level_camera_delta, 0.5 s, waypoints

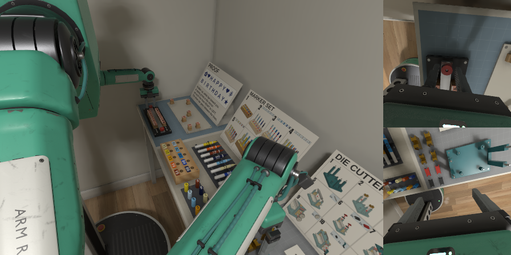R 136 473 264, 0 100 0, 34 0 -94, 110. L -257 704 1198, 0 100 0, 96 0 29, 35. Base. Camera 740, 1 59 81, 100 -1 0

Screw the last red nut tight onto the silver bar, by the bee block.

R500500500 L501499500501373500501
